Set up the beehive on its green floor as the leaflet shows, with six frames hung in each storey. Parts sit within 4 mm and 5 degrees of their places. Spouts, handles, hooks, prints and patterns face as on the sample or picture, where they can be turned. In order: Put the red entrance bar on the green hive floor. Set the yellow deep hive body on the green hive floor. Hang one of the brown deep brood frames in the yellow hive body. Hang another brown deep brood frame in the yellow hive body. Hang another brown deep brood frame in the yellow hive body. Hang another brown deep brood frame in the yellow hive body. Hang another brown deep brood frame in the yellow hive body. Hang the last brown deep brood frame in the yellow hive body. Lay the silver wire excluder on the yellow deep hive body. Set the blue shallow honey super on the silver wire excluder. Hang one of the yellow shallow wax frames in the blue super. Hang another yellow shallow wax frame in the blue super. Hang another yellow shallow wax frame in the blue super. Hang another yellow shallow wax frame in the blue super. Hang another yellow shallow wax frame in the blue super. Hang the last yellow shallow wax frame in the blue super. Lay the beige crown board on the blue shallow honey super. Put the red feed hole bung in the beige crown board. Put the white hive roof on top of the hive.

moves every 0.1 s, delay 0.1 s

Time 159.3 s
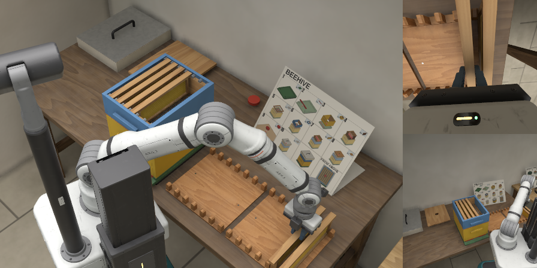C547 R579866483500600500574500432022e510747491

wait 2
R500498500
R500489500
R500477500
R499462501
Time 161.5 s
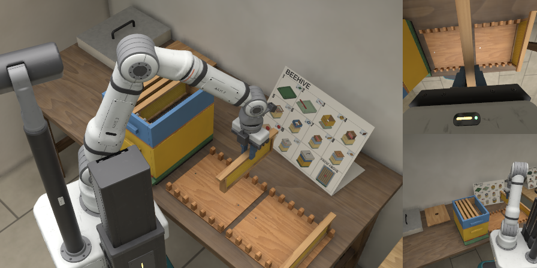C547 R534812528501600500573499432021e455704509

R463478538
R463478538
R463478538
R463477538
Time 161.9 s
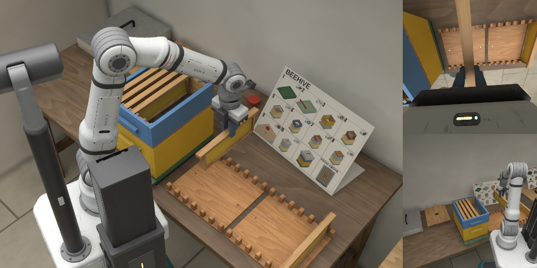C547 R519803543501600500573499432021e442701510

R463477538
R463477539
R463478539
R463478539
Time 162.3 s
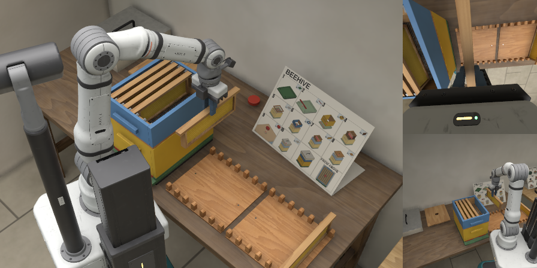C547 R503794558501600500573499432021e433699508

R463479538
R462482539
R462487540
R462494540500499501500
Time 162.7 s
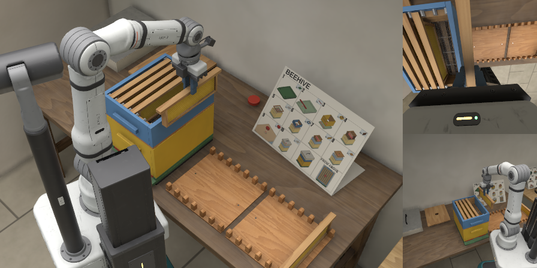C547 R487787573501600500573499432021e429699507

R465499538
R472502530
R481503521
R491503510
